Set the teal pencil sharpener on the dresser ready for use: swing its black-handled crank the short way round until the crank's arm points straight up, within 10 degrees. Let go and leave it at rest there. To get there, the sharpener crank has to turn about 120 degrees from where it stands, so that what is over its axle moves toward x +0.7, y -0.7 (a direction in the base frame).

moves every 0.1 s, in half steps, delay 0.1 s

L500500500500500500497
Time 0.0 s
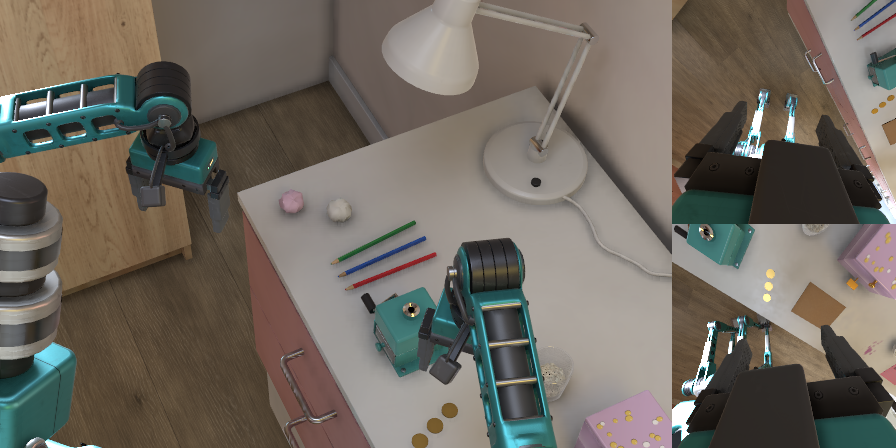C553 R537798411500600500594500466094e540760339 L448791466500600500594500466094e377750454

L506506499500498498500
L517516496501494492489
L537534492500486484500
L558552488500478478491
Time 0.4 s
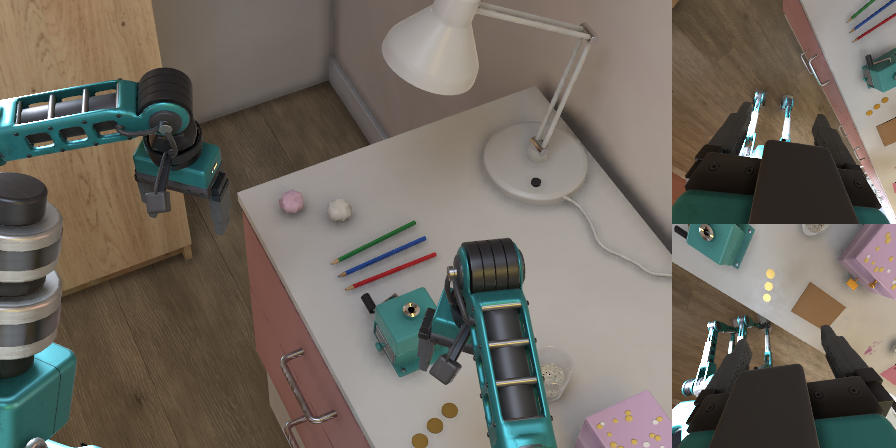C553 R537798411500600500594500466094e540760339 L451793465504600501595496470082e377751454

L572564488501474472500
L578568489502472468490
L580572491502470468500
L579572493502470468490
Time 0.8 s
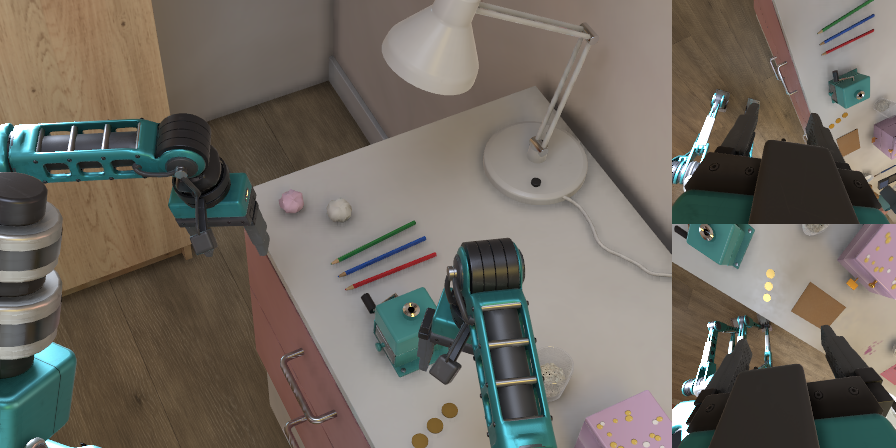C553 R536798411500600500594500466094e540760339 L467808463525597504596475489064e379759456

L579572497502470466500
L578572501502470466490
L578572507502470466500
L577570511502470466494
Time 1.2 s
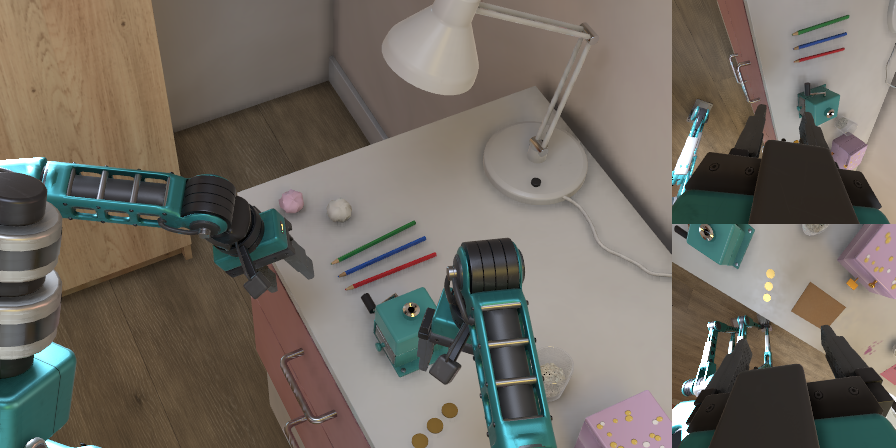C553 R536798411500600500594500466094e540760339 L485824463546588514587452511045e385769457

L575568515502470468500
L570564520501470470500
L554552520503476474500
L534534516502486482500
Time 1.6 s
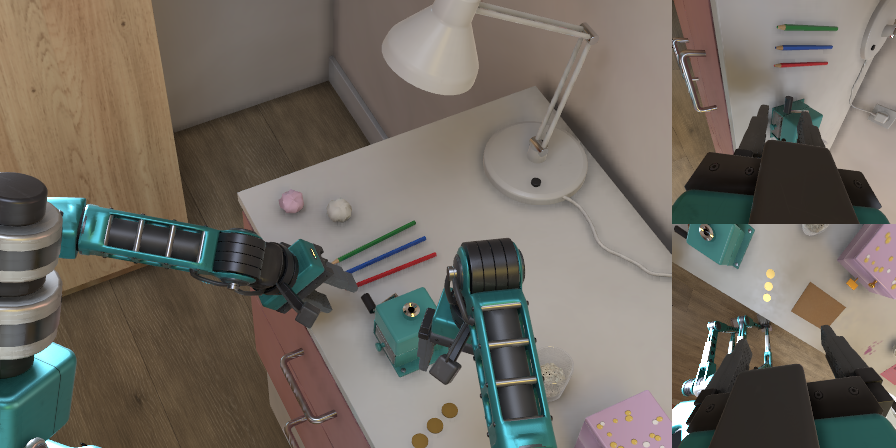C553 R537798411500600500594500466094e540760339 L500839466561575526570434528040e394782453

L519518510501492490500
hold
hold
hold
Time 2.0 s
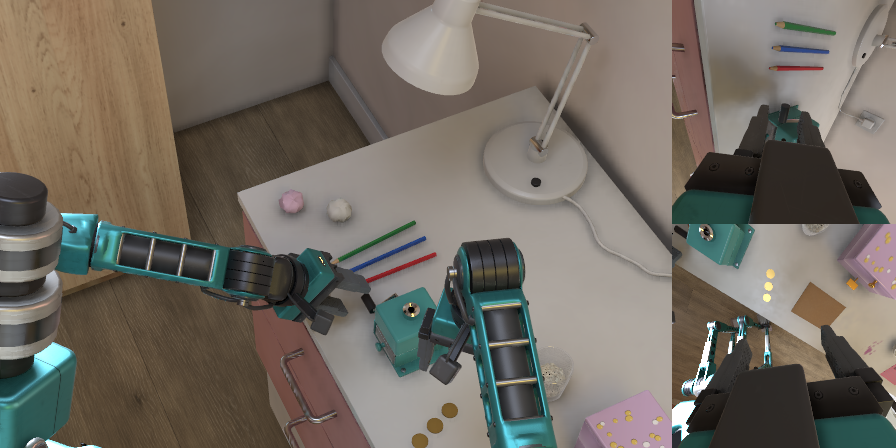C553 R537798411500600500594500466094e540760339 L504842468564571530564429531040e397787451

L500500502
hold
L508506503
L517516506502500500496
L525524507
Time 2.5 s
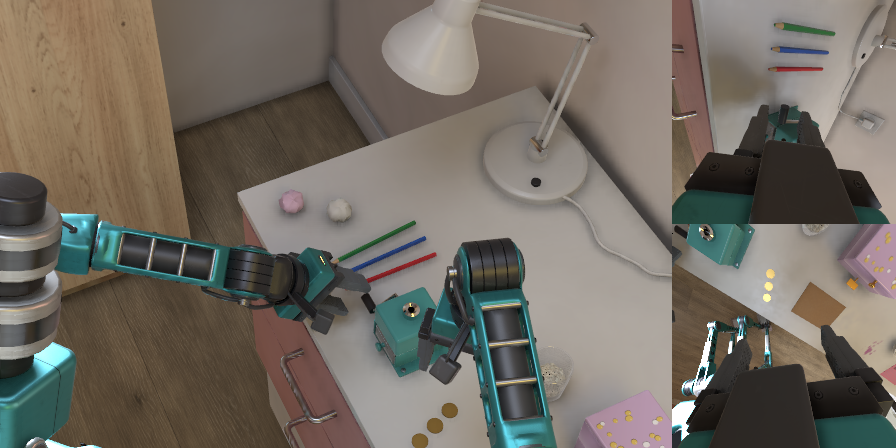C553 R536798411500600500594500466094e540760339 L505842468564571530564429531040e398787451

L529528509500500500486
L525526511
L517520508
L509510505
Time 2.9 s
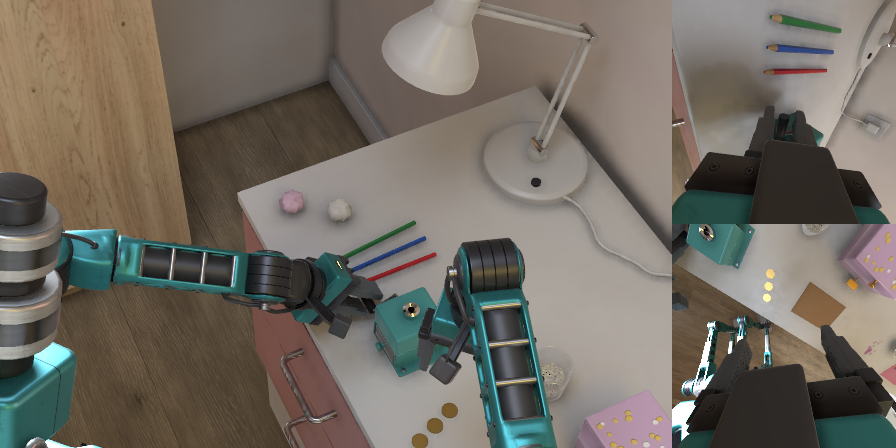C553 R537798411500600500594500466094e540760339 L510848470564571531564429530026e404791446

hold
hold
L500500500500500500484
hold
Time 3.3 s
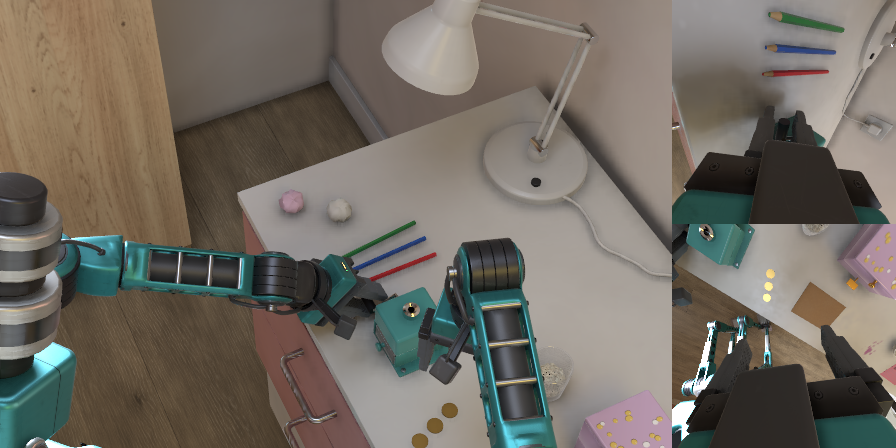C553 R537798411500600500594500466094e540760339 L512850471564571531564429530026e406792445

hold
hold
hold
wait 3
L498494500
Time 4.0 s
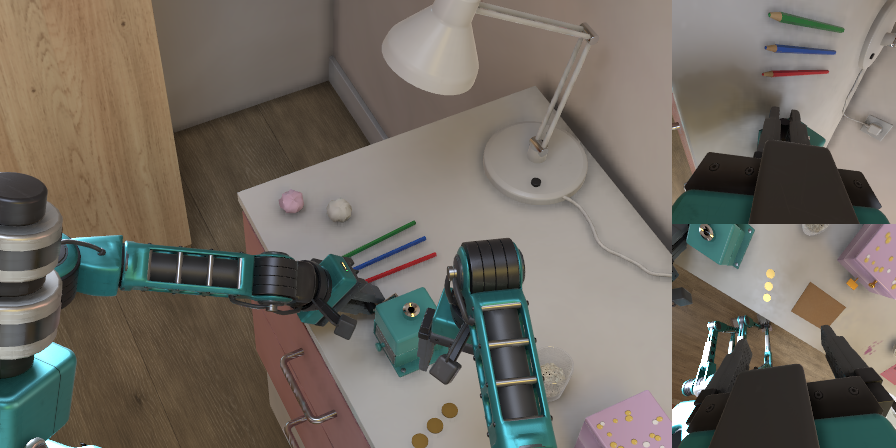C553 R537798411500600500594500466094e540760339 L512850471564571531564429530014e406792445

L494488497
L492474497
L492466497
L496460500
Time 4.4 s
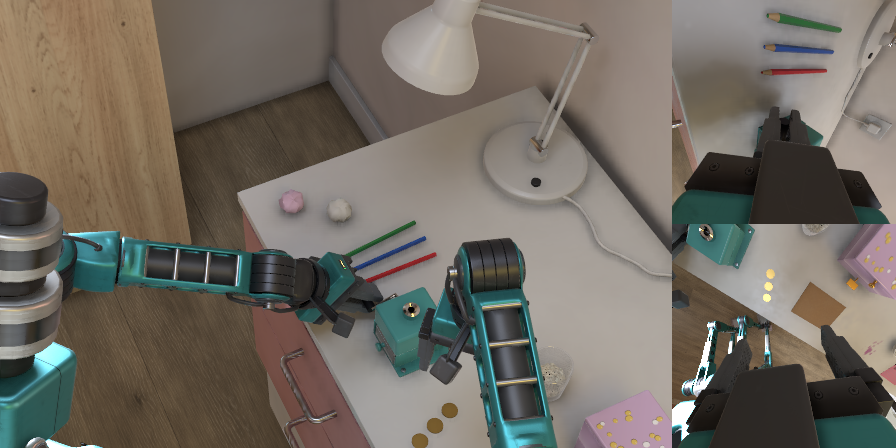C553 R537798411500600500594500466094e540760339 L511847470563571530564430530014e404791446

L504460502500500498507
L511462505
L517466508500500500506
L525472511
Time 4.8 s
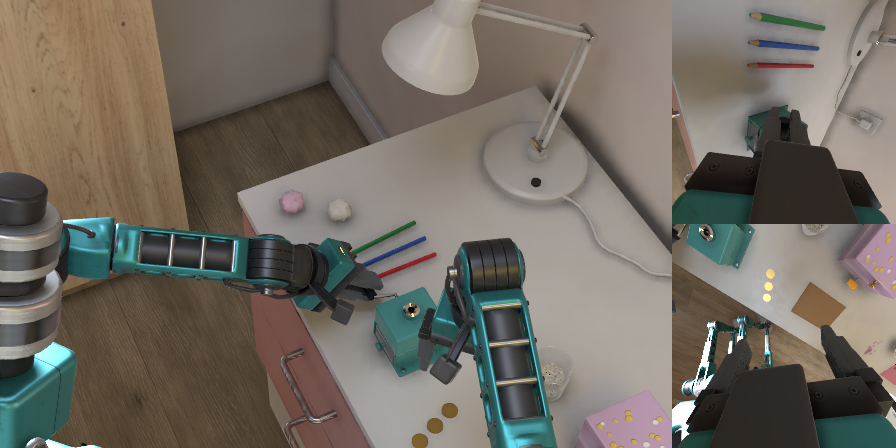C553 R537798411500600500594500466094e540760339 L511839470564571530564430530014e404786447

L529480513
L527486513
L523492511
L517496508502498498500
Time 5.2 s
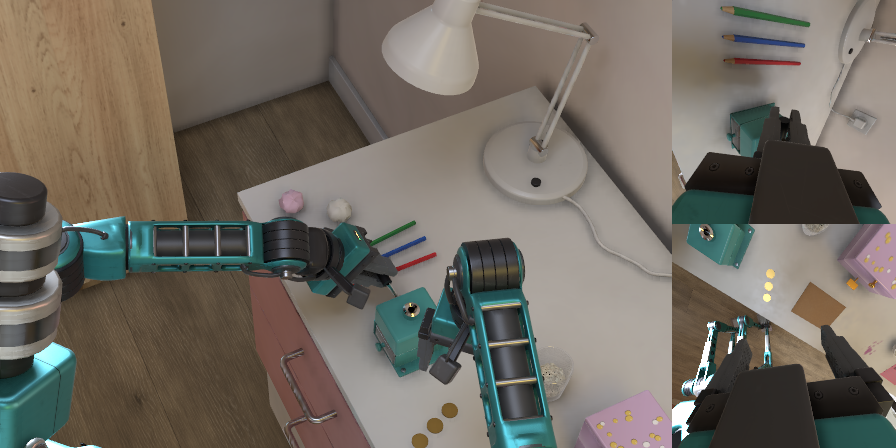C553 R537798411500600500594500466094e540760339 L516834473563572530565430530014e410785443

L511498505
L506500503500500498500
hold
hold
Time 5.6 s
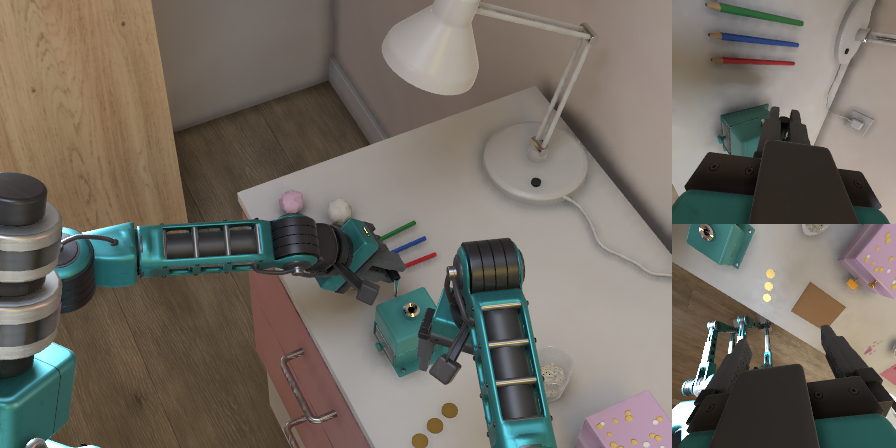C553 R537798411500600500594500466094e540760339 L519834474563571531564430530014e413786440

L502500500500500500516
hold
hold
hold
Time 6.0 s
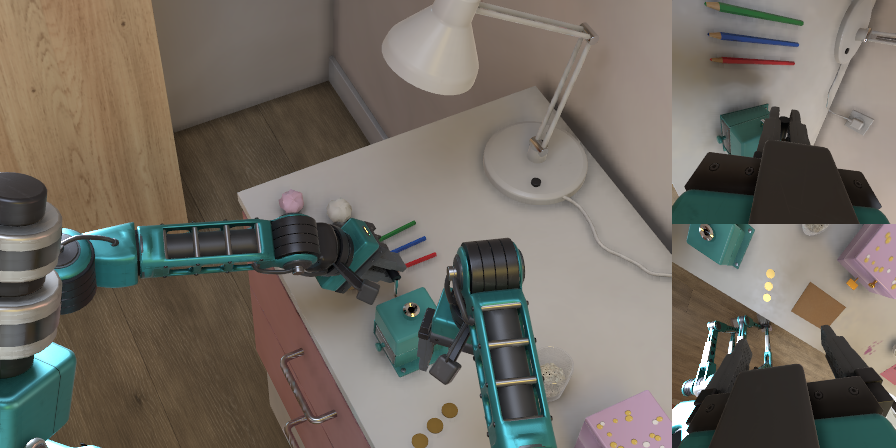C553 R537798411500600500594500466094e540760339 L519834474563571530564430530015e413786440

hold
hold
L498500500500500500516
L490492497
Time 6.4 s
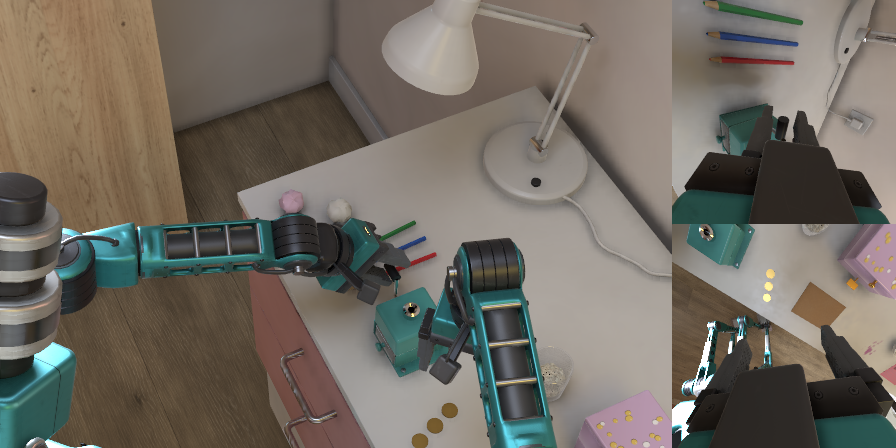C553 R537798411500600500594500466094e540760339 L519834474564571531564430530030e413786440

L483480492500500500523
L469466486
L460458481500500500523
L458454481
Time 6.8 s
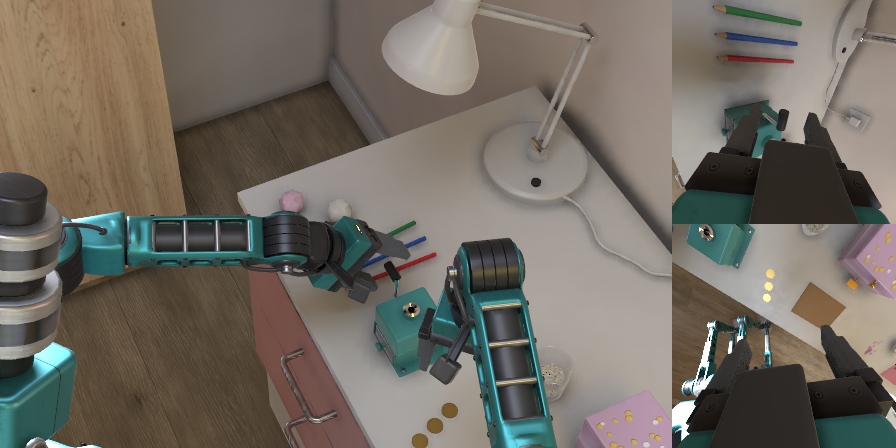C553 R537798411500600500594500466094e540760339 L515829472564571531564429530061e407782445

L460456481500500500524
L469466486
L479478492
L491490495
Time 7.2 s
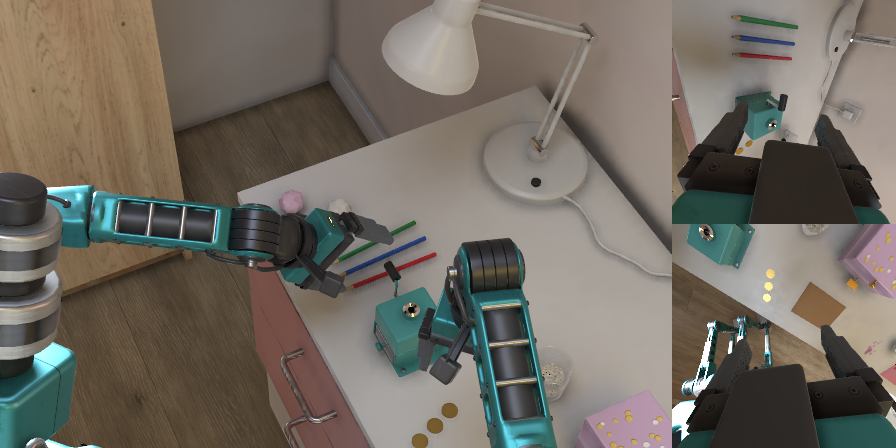C553 R536798411500600500594500466094e540760339 L507820468564570531564429530094e398775451

hold
hold
hold
hold
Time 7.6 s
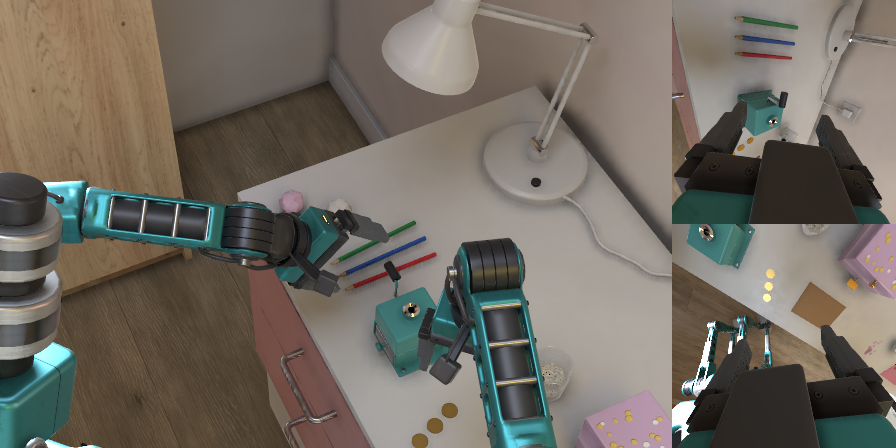C553 R537798411500600500594500466094e540760339 L505819468564571531564429530094e397774452

hold
hold
hold
hold
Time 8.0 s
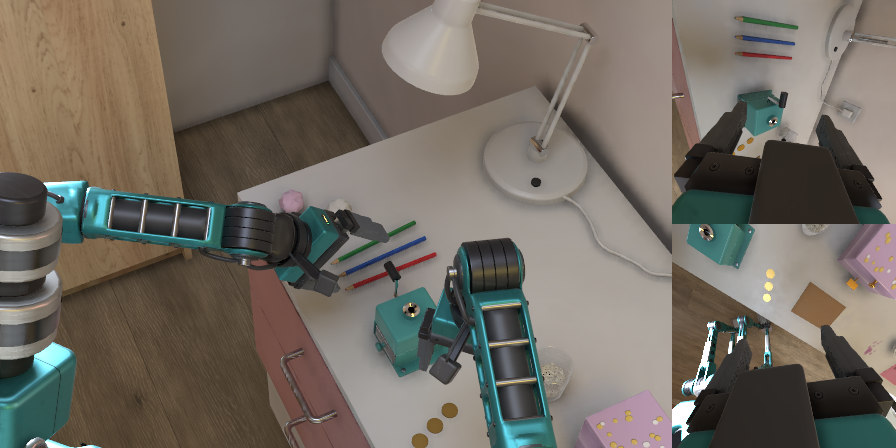C553 R537798411500600500594500466094e540760339 L505819468564571531564429530094e397774452

hold
hold
hold
hold
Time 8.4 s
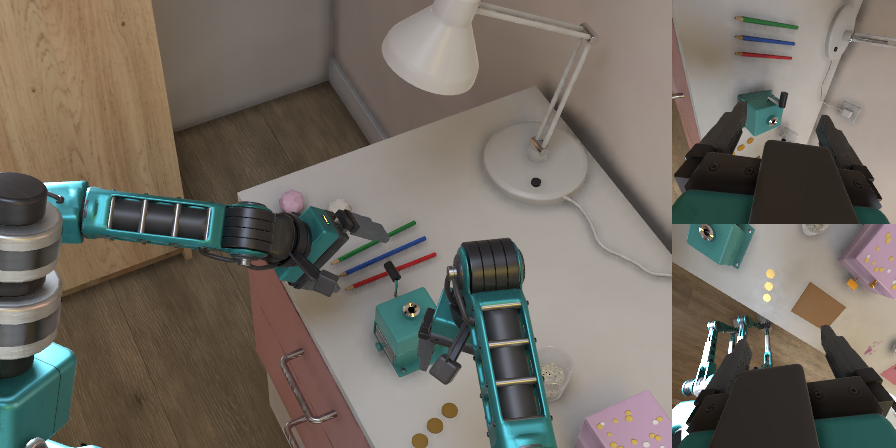C553 R537798411500600500594500466094e540760339 L505819468564571531564429530094e397774452

done
